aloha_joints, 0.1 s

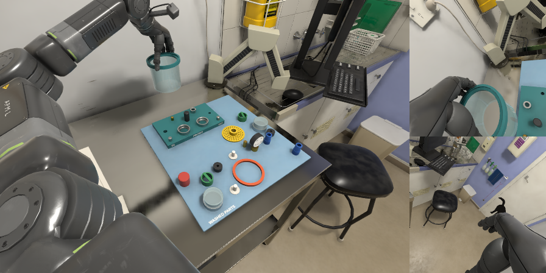R joints 121 65 -59 94 89 -115 28, 366 -385 483, 0 0 -100, 100 0 0, 96, tips 15 -12 123, 21 106 124, 4 106 125, -13 107 122, -28 104 102. L joints 107 81 -89 80 74 -75 26, 466 604 258, 0 -1 -100, -89 -46 0, 96, tips 15 17 120, 21 -110 122, 4 -109 124, -13 -105 122, -28 -103 103. Torso joints 379. Base. Head 41 45. Camera 54 55 552, 53 46 -71, 66 -75 0
[1.872, 1.419, -1.551, 1.403, 1.285, -1.303, 0.459, 1.00, 0.015, 0.017, 0.120, 0.021, -0.110, 0.122, 0.004, -0.109, 0.124, -0.013, -0.105, 0.122, -0.028, -0.103, 0.103, 2.110, 1.141, -1.038, 1.648, 1.558, -2.007, 0.493, 1.00, 0.015, -0.012, 0.123, 0.021, 0.106, 0.124, 0.004, 0.106, 0.125, -0.013, 0.107, 0.122, -0.028, 0.104, 0.102, 0.379, 0.000, 0.000, 0.000, 0.720, 0.787]

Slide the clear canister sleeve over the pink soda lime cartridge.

[1.878, 1.436, -1.547, 1.423, 1.284, -1.310, 0.461, 1.00, 0.013, 0.006, 0.122, 0.021, -0.096, 0.126, 0.004, -0.099, 0.126, -0.011, -0.100, 0.123, -0.028, -0.103, 0.103, 2.119, 1.149, -1.031, 1.664, 1.568, -2.017, 0.503, 1.00, 0.015, -0.012, 0.123, 0.021, 0.106, 0.124, 0.004, 0.106, 0.125, -0.013, 0.107, 0.122, -0.028, 0.104, 0.102, 0.379, -0.020, 0.003, 0.027, 0.719, 0.787]
